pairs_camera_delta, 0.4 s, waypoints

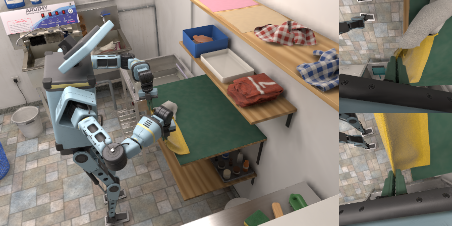R -26 134 1501, 0 61 79, 95 -25 19, 4. L -115 -31 1705, 11 87 49, 99 -11 -3, 3. Base. Camera 2092, -5 -77 -64

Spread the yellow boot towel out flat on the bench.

R: position x=+2 y=+11 z=+7 rotation rx=-0.9 ry=+0.3 rz=+0.5 grip=-4 | L: position x=-8 y=+6 z=+4 rotation rx=-3.2 ry=+2.1 rz=+0.5 grip=-3 | base forward=+0 left=+0 turn_left=+0.0
